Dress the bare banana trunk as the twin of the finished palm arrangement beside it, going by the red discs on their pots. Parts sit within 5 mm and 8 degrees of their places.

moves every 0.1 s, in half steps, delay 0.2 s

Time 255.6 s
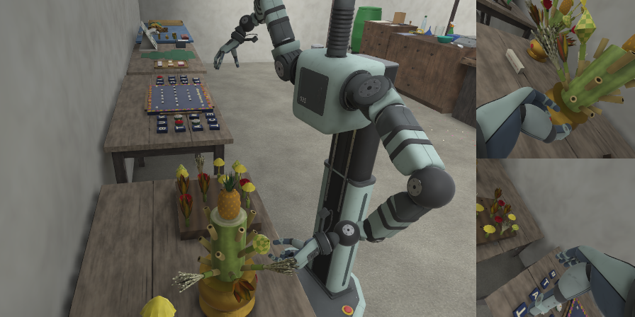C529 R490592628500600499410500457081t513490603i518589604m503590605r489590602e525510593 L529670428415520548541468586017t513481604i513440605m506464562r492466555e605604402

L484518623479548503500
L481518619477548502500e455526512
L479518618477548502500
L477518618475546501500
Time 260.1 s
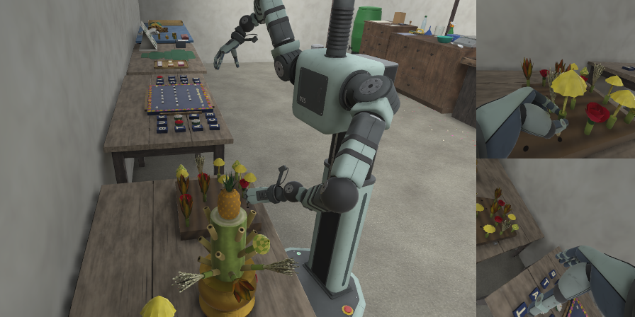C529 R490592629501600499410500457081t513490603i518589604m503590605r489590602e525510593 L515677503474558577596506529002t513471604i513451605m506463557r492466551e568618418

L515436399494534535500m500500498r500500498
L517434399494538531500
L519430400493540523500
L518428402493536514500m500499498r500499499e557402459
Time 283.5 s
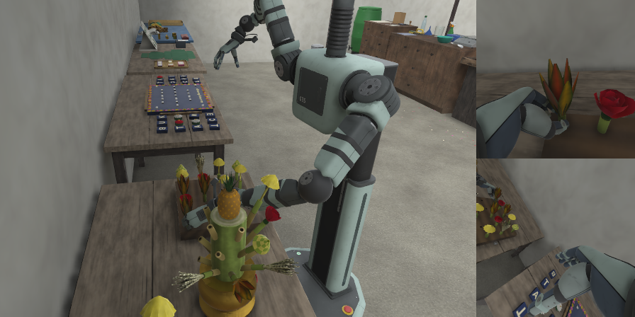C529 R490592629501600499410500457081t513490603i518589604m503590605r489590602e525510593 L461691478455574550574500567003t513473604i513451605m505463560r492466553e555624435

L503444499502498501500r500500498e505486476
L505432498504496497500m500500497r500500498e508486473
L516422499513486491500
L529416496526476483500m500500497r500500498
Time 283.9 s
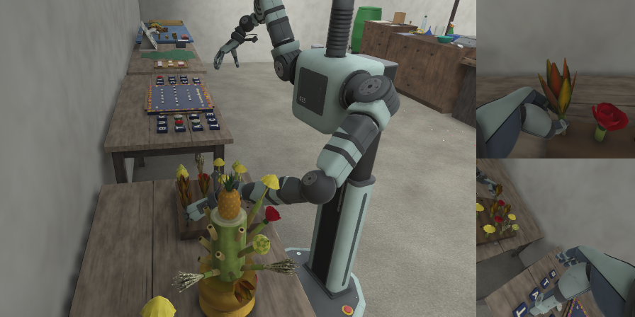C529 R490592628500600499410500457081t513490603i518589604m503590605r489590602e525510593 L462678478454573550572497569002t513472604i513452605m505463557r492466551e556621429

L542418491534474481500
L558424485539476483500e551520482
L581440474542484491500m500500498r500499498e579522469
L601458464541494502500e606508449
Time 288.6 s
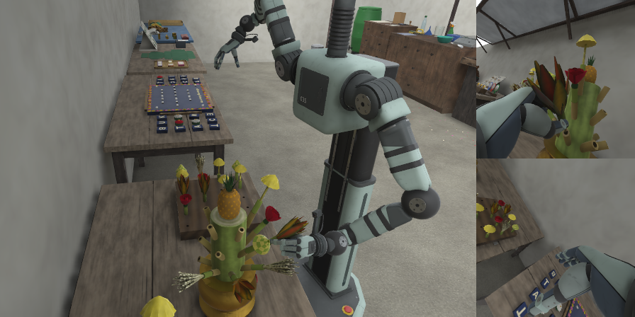C529 R490592628500600499410500457081t513490603i518589604m503590605r489590602e525510593 L528657418401506512513550585002t512472604i514453605m506462552r492464547e624629428

L516490503
hold
hold
hold
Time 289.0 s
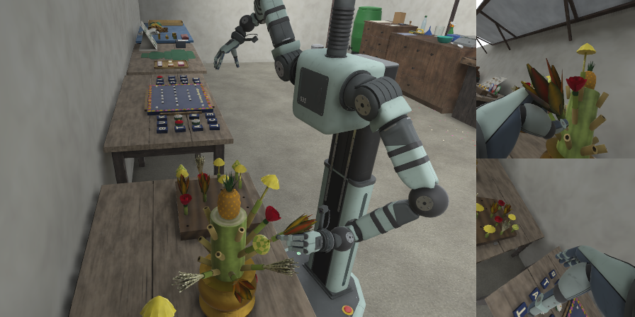C529 R490592628500600499410500457081t513490603i518589604m503590605r489590602e525510593 L532655419401506512514550585002t513472604i514453605m506462552r492464547e626627427

L490502498501496485500
L481506498503492470500
L483508499502496477500
L487508498
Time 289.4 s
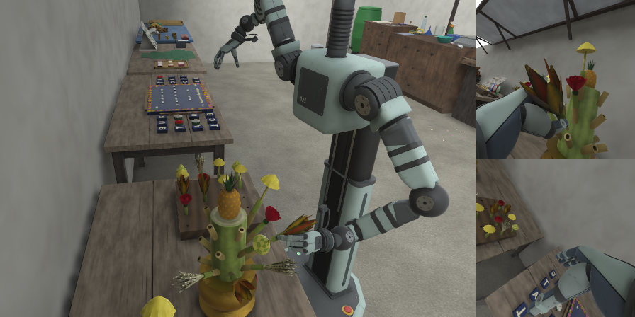C529 R490592628500600499410500457081t513490603i518589604m503590605r489590602e525510593 L530655419401513510515549586002t513472604i514453605m506462552r492464547e626624424

L490508498
L493506497
L493504497
L495504497
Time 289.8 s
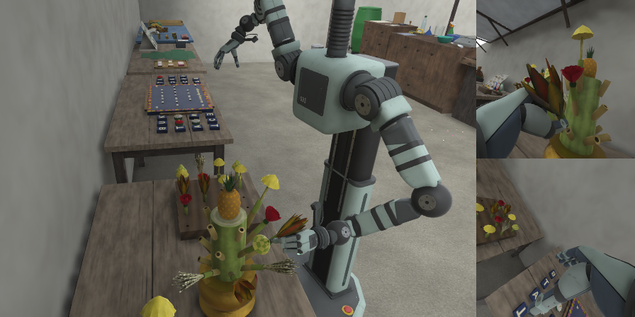C529 R490592628500600499410500457081t513490603i518589604m503590605r489590602e525510593 L527658418403520510518547586002t513472604i514453605m506462552r492464547e625625423

L496504498
hold
L502500501
hold
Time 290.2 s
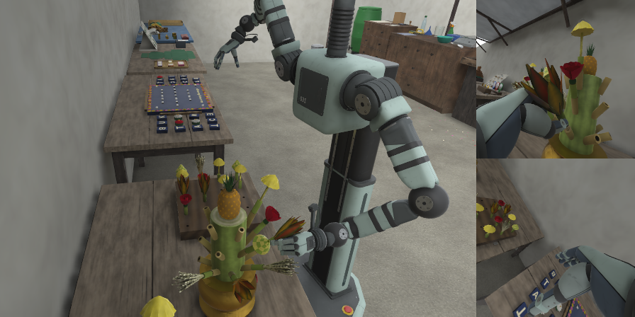C529 R490592628500600499410500457081t513490603i518589604m503590605r489590602e525510593 L526659418402520509518547586002t513472604i514453605m506462552r492464547e624626424

hold
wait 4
L493506497
L482512496
L478516496
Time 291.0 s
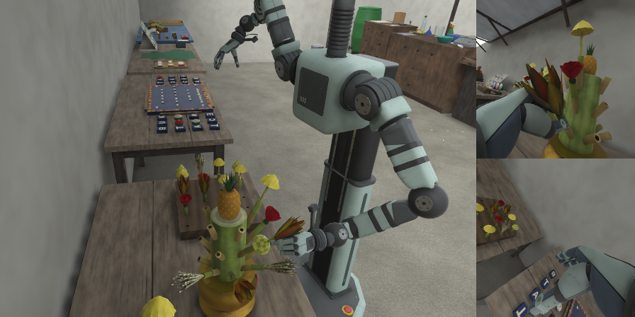C529 R490592628500600499410500457081t513490603i518589604m503590605r489590602e525510593 L526659418402520509518547586002t513472604i514453605m506462552r492464547e624626424

L480514495t502494498i501505498
L487510496t500498499i500502499
L495504497t500501500i500499500
hold
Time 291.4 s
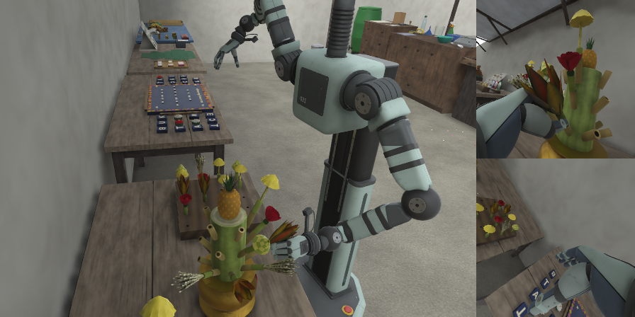C529 R490592628500600499410500457081t513490603i518589604m503590605r489590602e525510593 L521662417402520510518547586002t513472604i514453605m506462552r492464547e620629425

Lt500501500i500499500
Lt500501500i500499500
Lt500503500i500497500
Lt500507500i500492500m500501502r500501502
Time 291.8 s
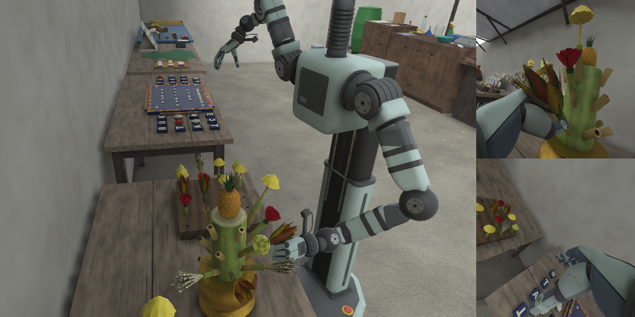C529 R490592628500600499410500457081t513490603i518589604m503590605r489590602e525510593 L521663417402520510518547586005t513474604i513451605m506462552r492464547e620629426

Lt500508500i499491500m500501504r500502505
Lm500501507r500502506
Lm500501507r500501505
Li500498501m500500505r500500504
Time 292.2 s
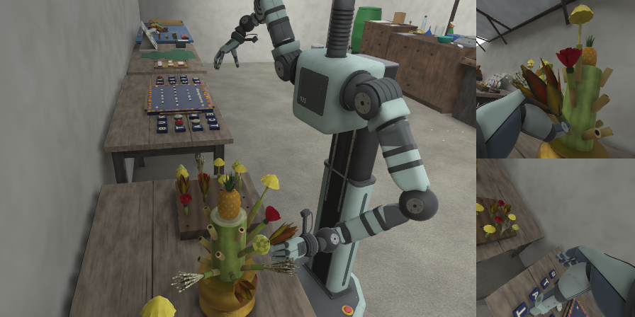C529 R490592628500600499410500457081t513490603i518589604m503590605r489590602e525510593 L521663417402520509518547586014t513480604i513443605m506463555r492466550e620629426

Lm500500502r500500503
L516498499m500500502
L537494498e525486499
L554498499501502498500e536478495
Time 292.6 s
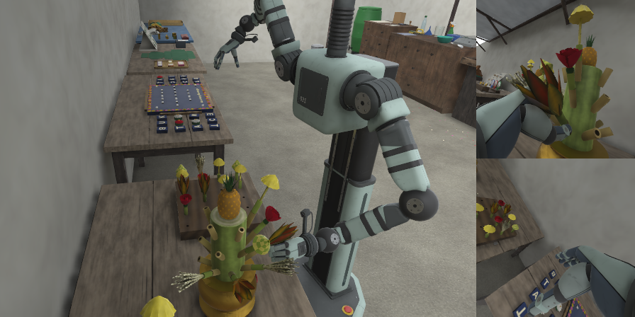C529 R490592628500600499410500457081t513490603i518589604m503590605r489590602e525510593 L521662416402520509518547586018t513482604i513440606m506464561r492466555e621629425

L564506500505506498500t500499501e537474491
L558528514514514493500
L543552531528520489500
L522556546535522481500t500499500
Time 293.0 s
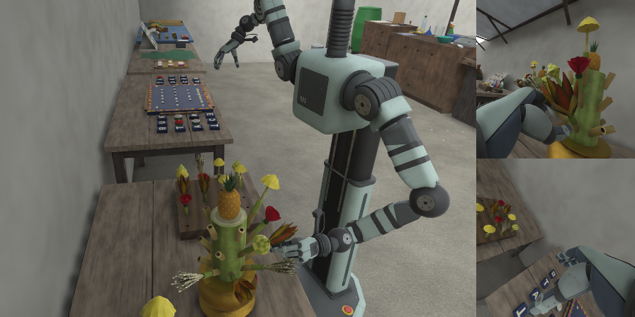C529 R490592628500600499410500457081t513490603i518589604m503590605r489590602e525510593 L533663417403521513522544587018t513482604i513440606m506464562r492466555e628623424

L505544554538520476500
L492528558540518472500
L482518562539516470500
L472508564538514467500e492474474
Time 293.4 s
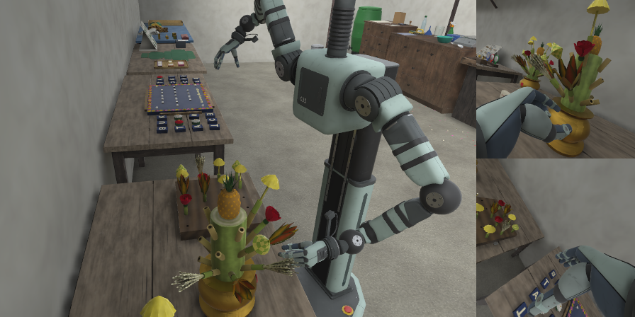C529 R490592628500600499410500457081t513490603i518589604m503590605r489590602e525510593 L537674428411529534539515591016t513481605i513440606m506464562r492466555e629619420

L465498565536512466500e489478477
L457490568535510464500e478484476
L449484571533510463500e466494477
L441478574531512462500e452504479
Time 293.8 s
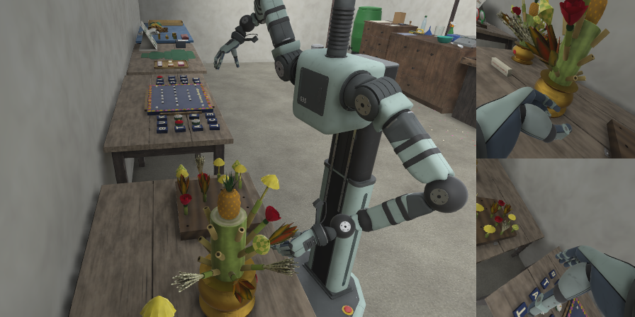C529 R490592628500600499410500457081t513490603i518589604m503590605r489590602e525510593 L530676442423537551547479586016t513481605i513440606m506464562r492466555e626614415

L433474575527512462500e435514482
L431472571522512464500e417524489
L428472568515512467500
L428472563508510473500
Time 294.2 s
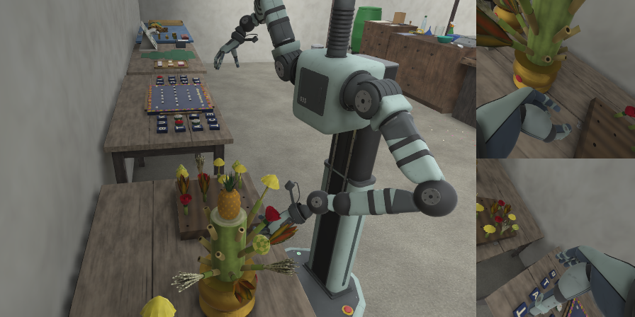C529 R490592628500600499410500457081t513490603i518589604m503590605r489590602e525510593 L517671459439544566542448574016t513481605i513440606m506464562r492466555e613618412

L417474562502512477500
L407476564496514480500e340524543
L399482563485518490500e348514558
L402494557473522501500e375502558
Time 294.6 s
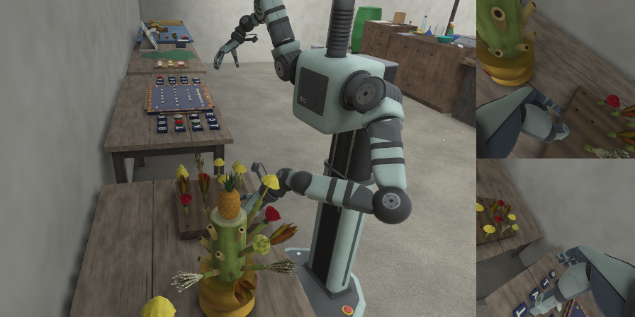C529 R490592628500600499410500457081t513490603i518589604m503590605r489590602e525510593 L499666473453551572537437568016t513481605i513440606m506464562r492466555e582624417

L412508545465522512500
L425520533462522520500
L442530519461522526500
L452538513462522528500
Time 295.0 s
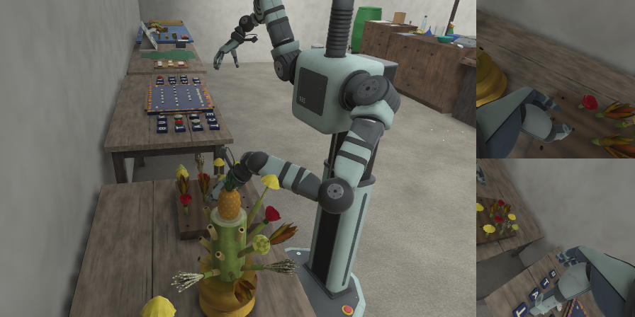C529 R489593629501600499410500457081t513490603i518589604m503590605r489590602e525510593 L478666484462564567550453573016t513481605i513440606m506464562r492466555e561623427

L458550509464520529500
L462558511468520529500
L464562514475516524500
L468560520483510516500
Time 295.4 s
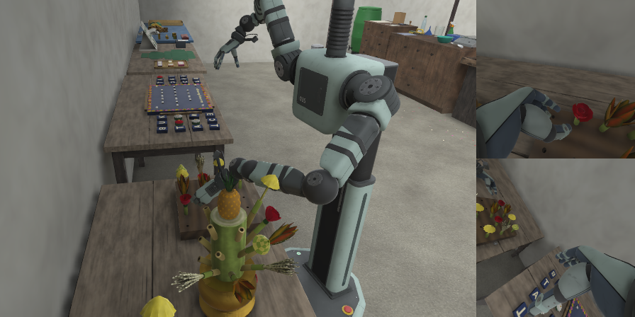C529 R490592628500600499410500457081t513490603i518589604m503590605r489590602e525510593 L467676487458573554568486572016t513481605i513440606m506464562r492466555e552619431

L475550524
L480538524498502504500e488522554
L487528518
L492522512
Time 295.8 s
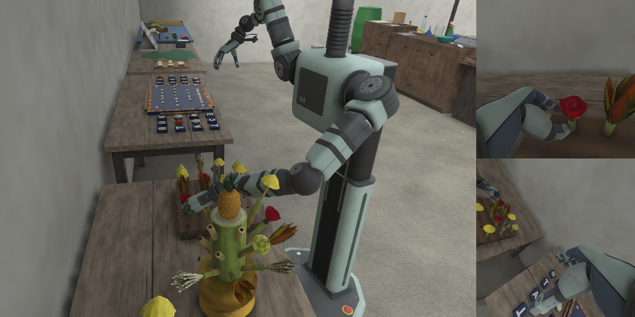C529 R490592629501600499410500457081t513490603i518589604m503590605r489590602e525510593 L459687492454574550574500568016t513481605i513440606m506464562r492466555e547622442

L497510505
hold
hold
L503498499
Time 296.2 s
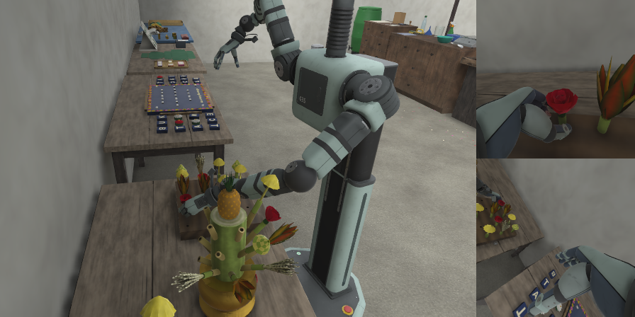C529 R490592629500600499410500457081t513490603i518589604m503590605r489590602e525510592 L457691494454574550574500567016t513481605i513440606m506464562r492466555e546623446

hold
Lt500498500i500503500
Lt500496499i500505499
Lt501492498i501509498m500500498r500500498
Lt500497500i500504500m499500500r500500501
Lt500497500i500503500r500500501
Lt499499501i499502501r500500501
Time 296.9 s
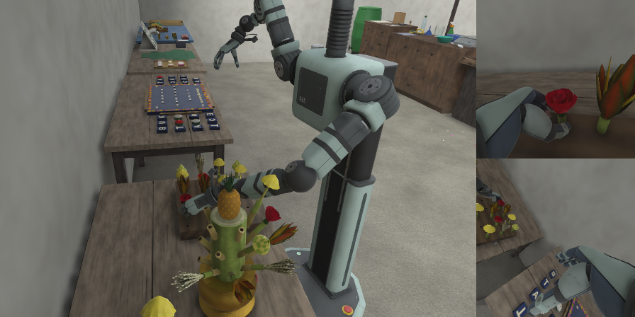C529 R490592629500600499410500457081t513490603i518589604m503590605r489590602e525510593 L457691494454574550574500567008t513476604i513446605m506464561r492466555e546623446

Lt499497500i500504500
L503498499i500505500
Lt500496500i501506500
Lt500499500i500502499
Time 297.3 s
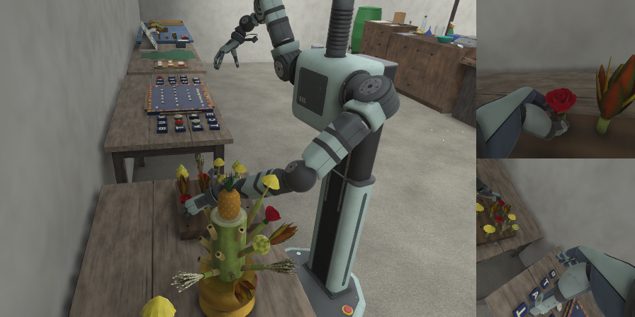C529 R490592629500600499410500457081t513490603i518589604m503590605r489590602e525510593 L457691494454574550574500567005t512474604i513449606m505464562r492466556e546623446

Lt501494499i501506498m500500499r500500499
L503498499t501490497i501509496m501500497r500500497
L503494499
L503478499t501489497i502509497
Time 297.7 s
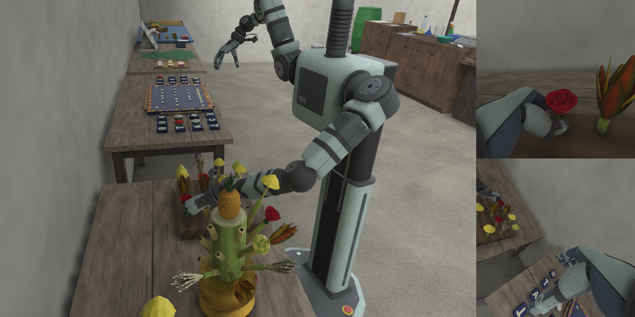C529 R490592629500600499410500457081t513490603i518589604m503590605r489590602e525510593 L458691494454574550574500567003t513474605i513451605m505464561r492466555e546623446

L503458499m500500497r500500498
L505440498499500502500r500500498
L510426494497500505500m500500497r500500498
L522412486494500513500e507472448
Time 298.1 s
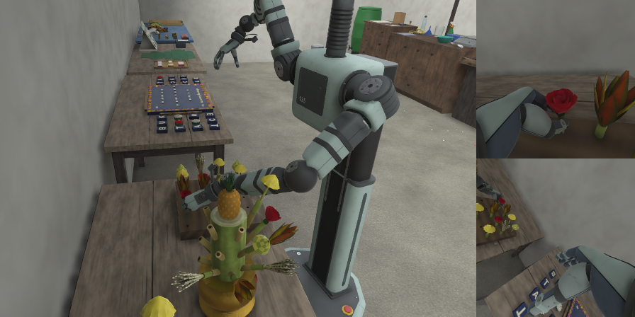C529 R490592629500600499410500457081t513490603i518589604m503590605r489590602e525510593 L458683494454574550574501567002t513472604i514451605m506464557r492466552e546620441

L535404477491502523500i501510497m500500497r500500498e511464439
L542398467491502529500e510450436
L547392458491504529500e508440437
L547396452493504528500i501509497m500499498r500499498e510438443
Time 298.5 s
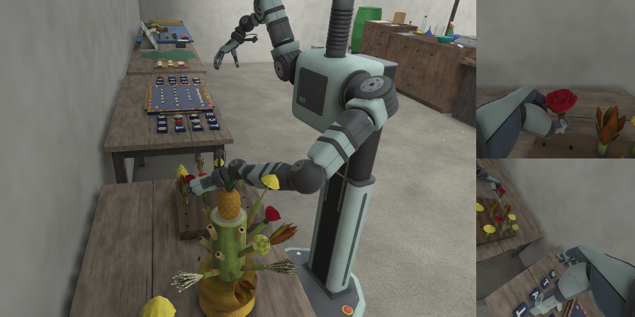C529 R490592628500600499410500457081t513490603i518589604m503590605r489590602e525510593 L463663489444569546573516566002t513472604i514452605m506464555r492466550e548612428

L543396447495502529500e516444448
L541396442499502526500
L538398438500502522500
L536398433501500521500r500499499
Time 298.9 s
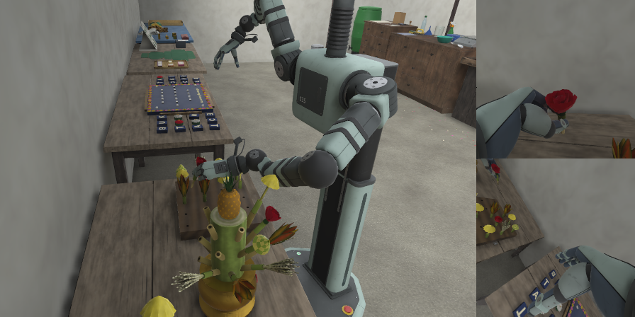C529 R490592629501600499410500457081t513490603i518589604m503590605r489590602e525510593 L472640478432558545570532564002t513472604i514452605m506463553r492465548e552599416

L536400429505500518500
L533404427509500513500
L530408423511500510500
L527410415514498507500e608428454
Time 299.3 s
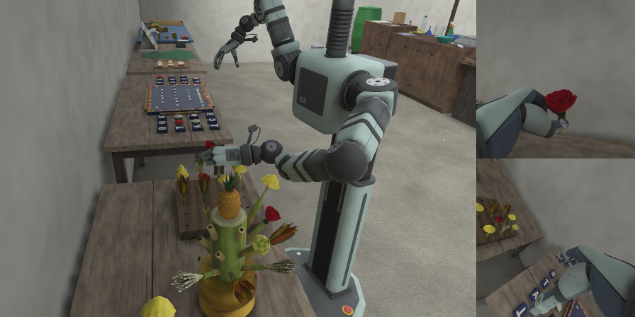C529 R490592628500600499410500457081t513490603i518589604m503590605r489590602e525510593 L479618463425547547565539565002t513472604i514452605m506463553r492464547e565586403

L527414411518498504500
L524420407521496499500
L518426402523494493500
L515436394527492486500
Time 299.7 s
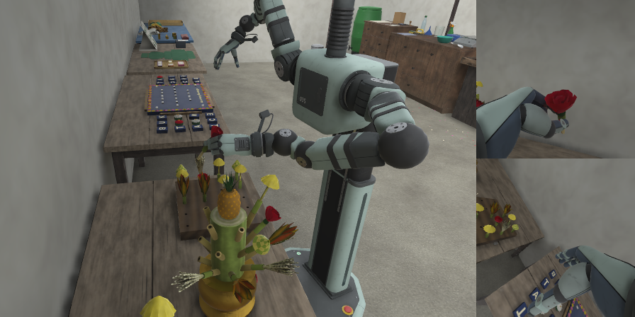C529 R490592628500600499410500457081t513490603i518589604m503590605r489590602e525510593 L484599444423539551563532571002t513472604i514452605m506463553r492464547e590571396

L513446389529492481500
L509458384532488475500
L506470381536486471500t502491497i501508497r500499500
L502490388537484464500
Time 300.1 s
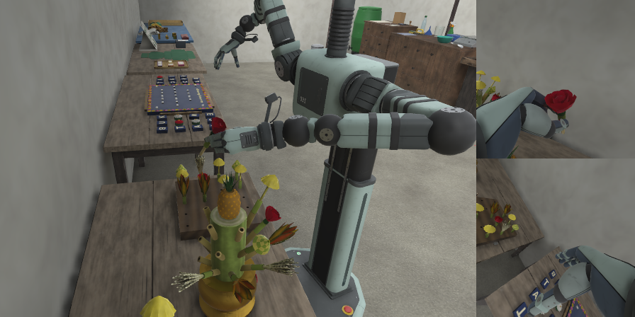C529 R490592628500600499410500457081t513490603i518589604m503590605r489590602e525510593 L486586420424537554560507580002t513472604i514452605m506463553r492464547e606565397

L500508398533482463500
L500524407530482461500e460476501
L500540416526482459500
L500558425523480456500
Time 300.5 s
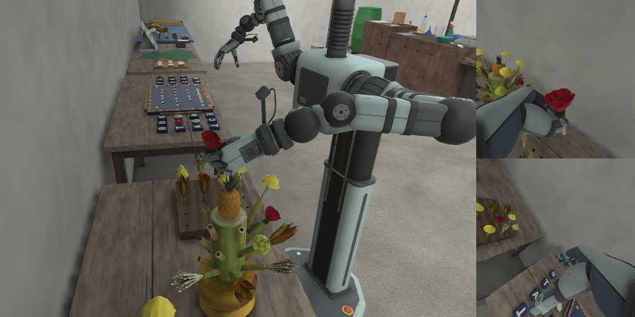C529 R490592628500600499410500457081t513490603i518589604m503590605r489590602e525510593 L486588396428543555546471584002t514471604i514452605m506463553r492463547e602559397

L501572434519478456500
L502590445514478458500
L504600460510478460500
L508598479506480465500
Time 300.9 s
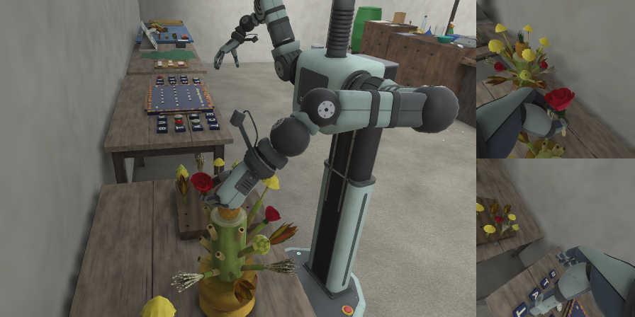C529 R490592628500600499410500457081t513490603i518589604m503590605r489590602e525510593 L487604382436557552520447583001t514471604i514452605m506463553r492463547e588555398

L510592494500484471500
L511578505499490479500
L511564514498492486500
L511550519497494492500
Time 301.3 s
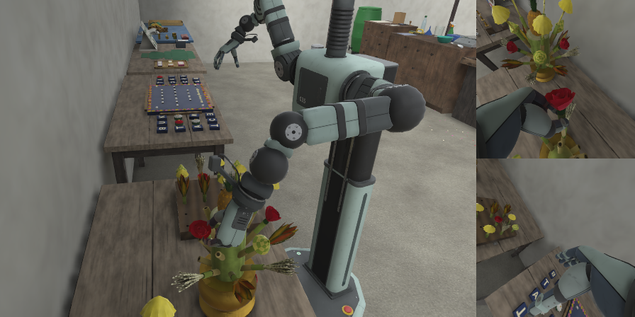C529 R490592628500600499410500457081t513490603i518589604m503590605r489590602e525510593 L488624379444569546498443582001t514471604i514452605m506463553r492463547e577557400

L508536520
L506518512499498497500
hold
L502498501500500500500
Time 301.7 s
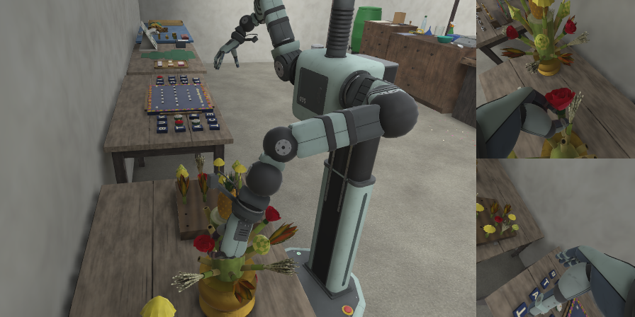C529 R490592628500600499410500457081t513490603i518589604m503590605r489590602e525510593 L490632382446572543493445583001t514471604i514452605m506463553r492463547e575559400

Lt499491497
L504500502
L506508507498502499500
L506516512
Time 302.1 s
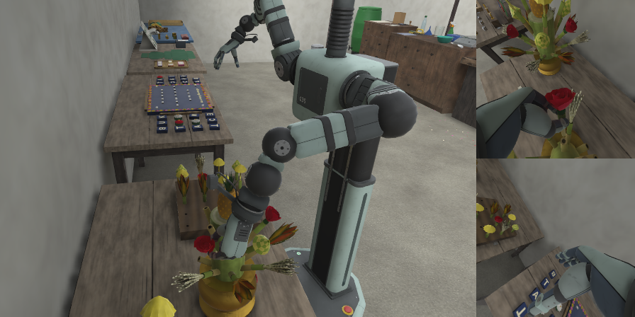C529 R490592628500600499410500457081t513490603i518589604m503590605r489590602e525510593 L490633382446572543493445583001t513471604i514452605m506463553r492463547e575559400

L505516513497500501500
L504512511
L505510509
L506508507
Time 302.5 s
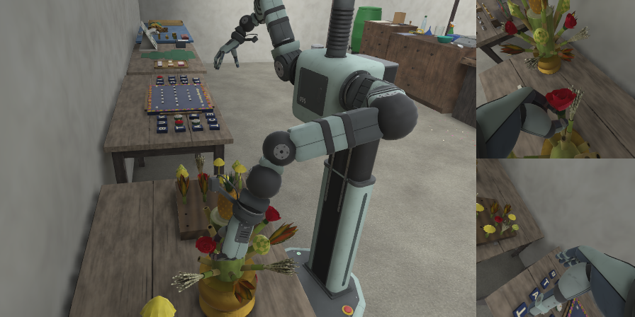C529 R490592628500600499410500457081t513490603i518589604m503590605r489590602e525510593 L490636385446573542493446584001t513471604i514452605m506463553r492463547e576560400

L506508507
L506506507
hold
L502500501
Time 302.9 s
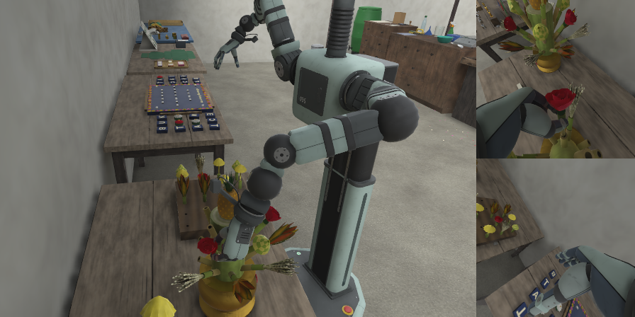C529 R490592628500600499410500457081t513490603i518589604m503590605r489590602e525510593 L491638386446573543493446584001t513471604i514452605m506463553r492463547e576561399

hold
hold
L505508509
L506518516
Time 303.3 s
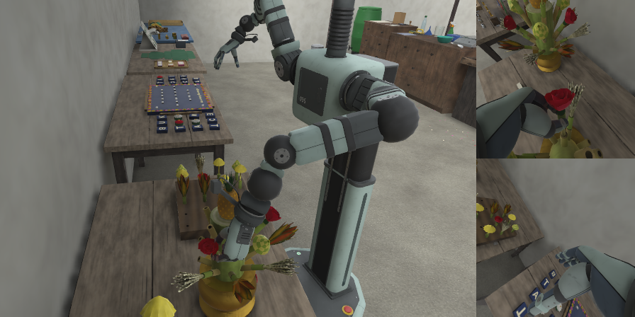C529 R490592628500600499410500457081t513490603i518589604m503590605r489590602e525510593 L491638386446573543493446584001t513471604i514452605m506463553r492463547e576561399

L507522519
L507520517t500494498i501507498e499516497
L507514512t500498499i500502499
L505506504t500501500i500499500
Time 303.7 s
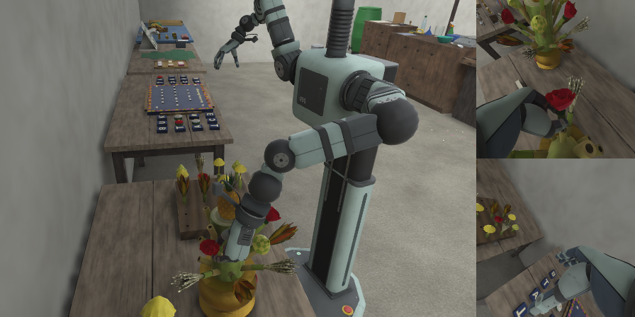C529 R490592628500600499410500457081t513490603i518589604m503590605r489590602e525510593 L492643390446573542493446584001t513471604i514452605m506463553r492463547e577563399

hold
Lt500501500i500499500
Lt500501500i500499500
Lt500503500i500497500
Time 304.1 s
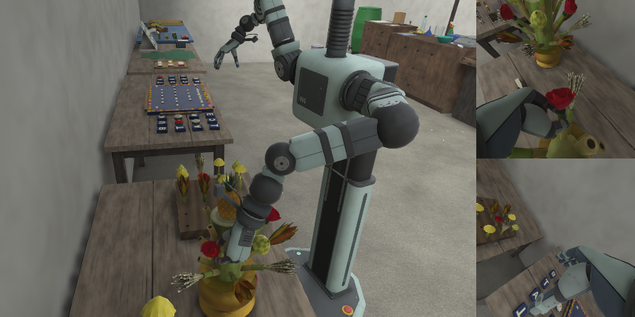C529 R490592628500600499410500457081t513490603i518589604m503590605r489590602e525510593 L492643390446573542493446584004t513473604i513450606m506463553r492463547e577564399

Lt500507500i499491499m500500502r500501502
Lt500508500i499490499m500500504r500502505
Lt500506500i500493500m500502505r500502505
Li500497500m500501506r500502506
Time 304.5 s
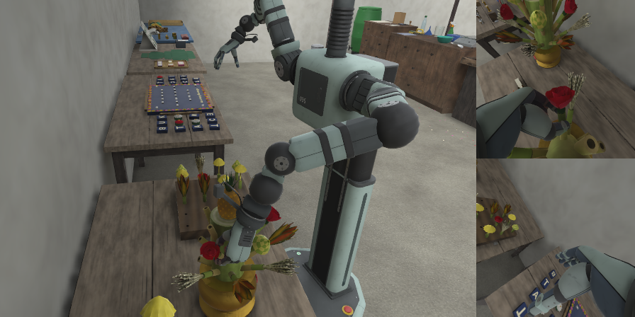C529 R490592628500600499410500457081t513490603i518589604m503590605r489590602e525510593 L492643390446573542493446584013t513478604i513443605m506463554r492464549e577564399

L504496500m500500505
L515484492m500499504
L526468482r500500502
L534450474m500500502
